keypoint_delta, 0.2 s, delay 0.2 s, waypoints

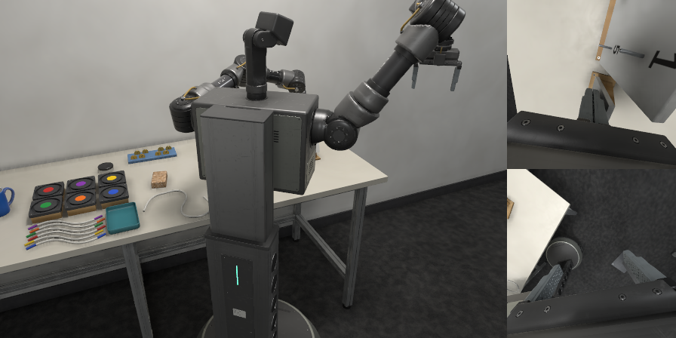R 592 374 1275, 0 100 0, 94 0 -33, 110. L 202 722 1619, 10 98 -15, -36 17 92, 0. Base. Camera 823, -1 47 88, 100 2 0

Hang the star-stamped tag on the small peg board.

R500500501 L494490499500501508504499496 B500500500
